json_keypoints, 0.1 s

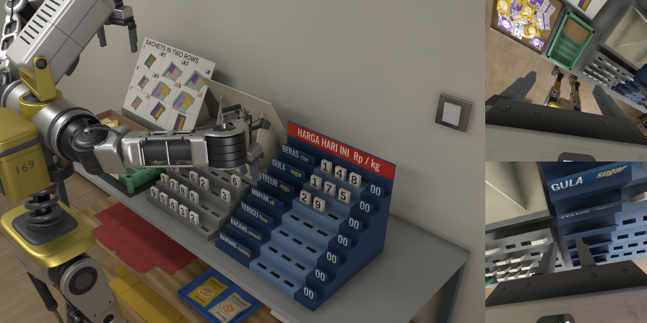R 469 -278 192, 26 0 -97, 2 -100 0, 37. L 403 220 469, 0 0 -100, 30 -95 0, 110. Base. Camera -445 -1208 1043, 59 61 -53, 71 -70 -2
{"right": {"points": [437.4, -277.6, 308.2, 468.3, -249.1, 192.2, 469.3, -305.9, 192.5]}, "left": {"points": [402.5, 220.3, 589.2, 422.1, 158.4, 469.2, 383.2, 282.4, 469.2]}, "base": [0.0, 0.0, 0.000]}

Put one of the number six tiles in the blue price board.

{"right": {"points": [433.7, -236.2, 300.2, 464.3, -207.3, 184.3, 465.3, -264.1, 184.4]}, "left": {"points": [402.9, 220.2, 589.0, 422.4, 158.2, 469.0, 383.5, 282.3, 469.0]}}
